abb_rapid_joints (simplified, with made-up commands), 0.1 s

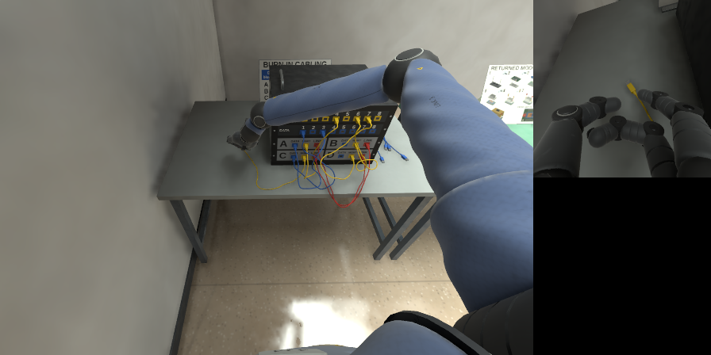R joints 90 29 -117 89 -32 -33 -112, 1016 -107 887, 69 10 -72, -18 -93 -31, 0, tips 0 -13 169, 15 34 178, -15 -25 119. Torso joints 758. Base. Head -14 46. Camera 137 -24 1574, 67 -16 -73, -24 -97 0
MoveAbsJ [90.4,29.4,-116.6,88.9,-32.4,-32.6,-111.8], v10, fine, tool0;
g_MoveTo 0.0;
Set_thumb [0.0,-13.1,168.5];
Set_index [15.2,34.5,177.6];
Set_middle [-15.2,-25.1,118.8];
Set_torso [758.3];
Set_base [0.0,0.0,0.0];
Set_head [-13.7,46.2];

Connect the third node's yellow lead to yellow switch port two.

MoveAbsJ [88.0,27.9,-118.2,83.9,-25.3,-34.0,-116.3], v300, fine, tool0;
Set_thumb [0.0,-13.0,168.5];
Set_index [15.2,34.7,177.5];
Set_middle [-15.2,-25.2,118.7];
Set_base [0.1,0.0,0.0];
Set_head [-13.6,46.2];
